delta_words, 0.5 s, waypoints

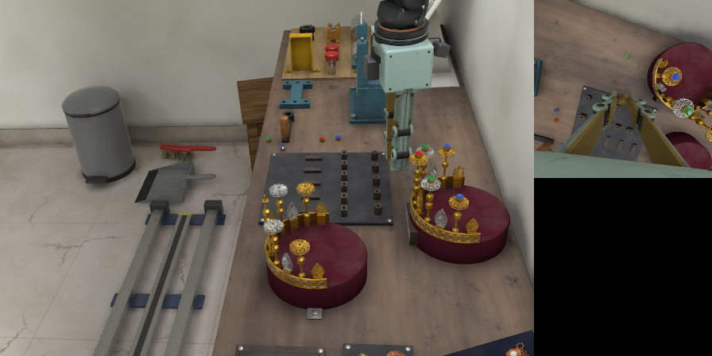R 198 649 986, 2 100 1, 7 1 -100, 28. Camera 730, -5 57 82, 100 8 0

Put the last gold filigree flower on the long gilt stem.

R left 130 up 97 near 115 tipleft 1 close 28
